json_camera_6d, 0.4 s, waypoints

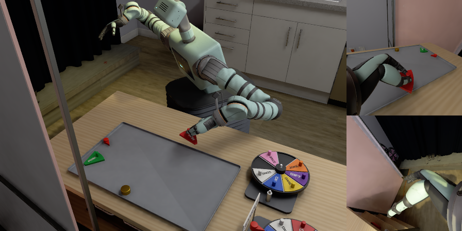R -355 -425 1725, -26 85 -45, -83 4 55, 81, tips 13 -10 103, 18 89 104, 3 90 105. L 63 58 1236, -57 26 78, 60 -51 62, 1, tips 13 -30 104, 13 -49 105, 5 -38 53. Base. Camera 881, -2 -81 -59
{"right": {"position": [-0.355, -0.425, 1.725], "rotation": [-0.490, -0.518, -0.701, -0.833, 0.040, 0.553], "gripper": 0.081, "thumb": [0.013, -0.010, 0.103], "index": [0.018, 0.089, 0.104], "middle": [0.003, 0.090, 0.105]}, "left": {"position": [0.063, 0.058, 1.236], "rotation": [-0.553, -0.823, -0.132, 0.604, -0.505, 0.616], "gripper": 0.001, "thumb": [0.013, -0.030, 0.104], "index": [0.013, -0.049, 0.105], "middle": [0.005, -0.038, 0.053]}, "base": [0.000, 0.000, 0.000]}

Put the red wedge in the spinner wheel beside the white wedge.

{"right": {"position": [-0.355, -0.424, 1.725], "rotation": [-0.491, -0.517, -0.701, -0.832, 0.040, 0.553], "gripper": 0.081, "thumb": [0.013, -0.010, 0.103], "index": [0.018, 0.089, 0.104], "middle": [0.003, 0.090, 0.105]}, "left": {"position": [0.192, 0.086, 1.179], "rotation": [-0.633, -0.700, -0.332, 0.284, -0.608, 0.741], "gripper": 0.000, "thumb": [0.014, -0.044, 0.100], "index": [0.015, -0.036, 0.101], "middle": [0.005, -0.037, 0.053]}, "base": [0.000, 0.000, 0.000]}
